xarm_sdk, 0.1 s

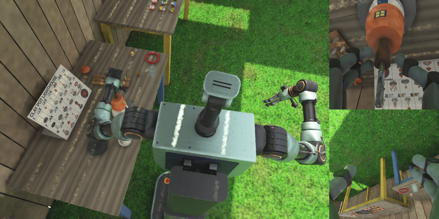R 515 -422 353, 27 28 -92, -70 71 1, 84, tips 0 -51 145, 12 50 147, -12 49 146. L 463 508 267, 11 23 -97, -94 34 -3, 32, tips 0 25 145, 12 -24 146, -12 -24 146. Base. Camera -274 84 1444, 49 7 -87, 15 -99 0
right.set_servo_cartesian([514.7, -422.1, 352.6, 179.6, 23.2, -135.4])
right.set_gripper_position(565)
right.move_thumb(0.0, -51.3, 145.2)
right.move_index(11.5, 49.6, 146.6)
right.move_middle(-11.5, 49.5, 146.4)
left.set_servo_cartesian([462.5, 507.8, 266.9, -178.2, 14.5, -109.3])
left.set_gripper_position(216)
left.move_thumb(0.0, 24.9, 144.8)
left.move_index(11.5, -24.2, 146.3)
left.move_middle(-11.5, -24.4, 146.4)
base.move(0.0, 0.0, 0.0)

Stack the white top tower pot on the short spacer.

right.set_servo_cartesian([514.7, -422.1, 352.6, 179.5, 23.2, -135.4])
right.move_thumb(0.0, -51.7, 145.1)
right.move_index(11.5, 49.8, 146.5)
right.move_middle(-11.5, 50.3, 146.4)
left.set_servo_cartesian([459.7, 502.4, 287.9, -178.2, 14.6, -109.3])
left.set_gripper_position(292)
left.move_thumb(0.0, 34.9, 144.8)
left.move_index(11.5, -33.2, 146.3)
left.move_middle(-11.5, -33.4, 146.4)
